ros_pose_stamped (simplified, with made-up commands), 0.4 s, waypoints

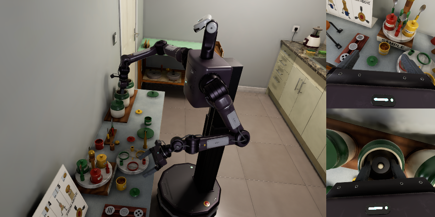R 504 -499 877, 13 1 -99, 4 -100 0, 52. L 449 336 921, 82 4 -58, 5 -100 0, 110. Base. Camera 588 1168 1832, -21 -81 -55, -98 21 7
right_pose: {position: {x: 0.5036, y: -0.4993, z: 0.8766}, orientation: {x: -0.998, y: -0.018, z: -0.066, w: 0.002}}
right_gripper: {position: 0.0518}
left_pose: {position: {x: 0.4491, y: 0.3358, z: 0.9213}, orientation: {x: -0.887, y: -0.023, z: -0.461, w: 0.011}}
left_gripper: {position: 0.1100}
base: {forward: 0.0000, left: 0.0000, turn_left: 0.000}

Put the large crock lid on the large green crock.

right_pose: {position: {x: 0.5041, y: -0.4998, z: 0.8901}, orientation: {x: -0.998, y: -0.018, z: -0.067, w: 0.004}}
right_gripper: {position: 0.0611}
left_pose: {position: {x: 0.4490, y: 0.3358, z: 0.9215}, orientation: {x: -0.887, y: -0.023, z: -0.461, w: 0.011}}
base: {forward: 0.0000, left: 0.0002, turn_left: 0.000}
